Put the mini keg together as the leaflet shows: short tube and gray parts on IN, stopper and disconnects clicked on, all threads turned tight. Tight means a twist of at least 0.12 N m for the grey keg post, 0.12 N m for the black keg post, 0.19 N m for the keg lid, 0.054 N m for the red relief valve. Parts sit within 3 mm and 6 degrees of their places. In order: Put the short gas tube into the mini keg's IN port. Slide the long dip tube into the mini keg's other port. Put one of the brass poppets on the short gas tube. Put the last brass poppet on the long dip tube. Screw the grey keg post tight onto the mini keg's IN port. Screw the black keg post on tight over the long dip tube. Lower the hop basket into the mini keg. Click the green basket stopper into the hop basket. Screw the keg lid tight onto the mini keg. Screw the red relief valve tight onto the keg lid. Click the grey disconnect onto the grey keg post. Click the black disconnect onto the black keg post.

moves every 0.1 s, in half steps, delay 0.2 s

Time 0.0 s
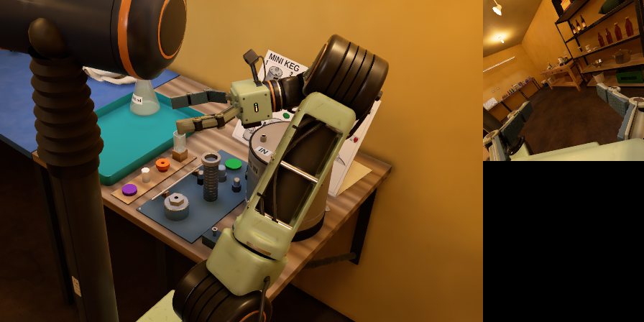C537 R475643478403513479483524595138e539588417

hold
B500501500
B500503500
B501506500
B501509500
B501512500
B502514500
B502517500
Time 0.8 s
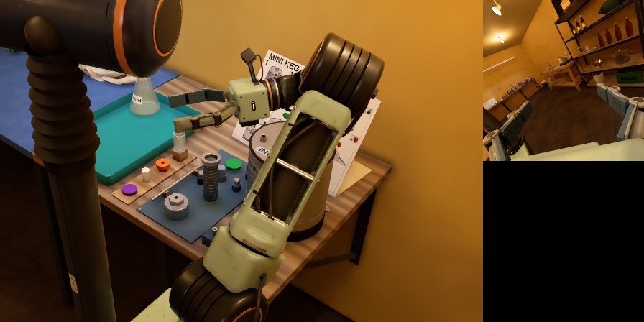C537 R473643479403513479483524596138e538588419

B502520500
B502523500
B503525500
B503527500
B503529500
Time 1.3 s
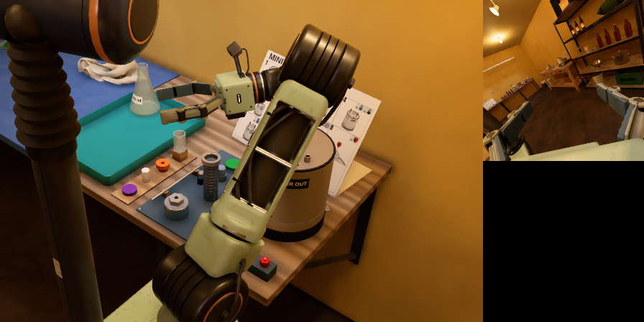C537 R466643486403513479483524596138e530588426

B503531500
B504532500
B504534500
B504536500
B504537500
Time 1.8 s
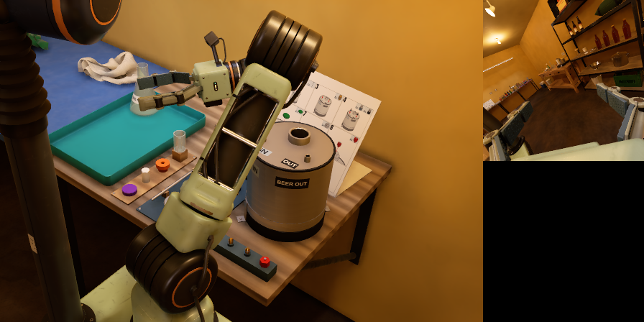C537 R454643498403513479483524596138e519588437

B504538500
B504538501
B504538501
B505538500
B505539500
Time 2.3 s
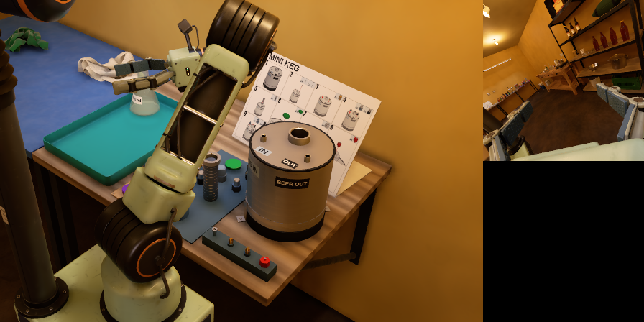C537 R439643512403513479483524595138e503588452

B504539500
B504539500
B504538500
B504537500
B504536500
